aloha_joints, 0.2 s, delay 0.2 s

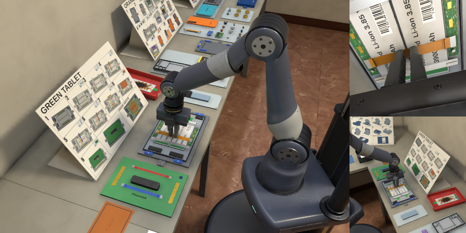R joints 31 27 99 0 54 89, 396 -204 809, 0 0 -100, -86 50 0, 10. Torso joints 360. Camera 541 625 1673, -13 -72 -68, -98 18 0
[0.547, 0.471, 1.723, -0.001, 0.950, 1.551, 0.09, 0.360]

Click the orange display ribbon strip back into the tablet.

[0.547, 0.473, 1.724, -0.001, 0.946, 1.552, 0.09, 0.359]
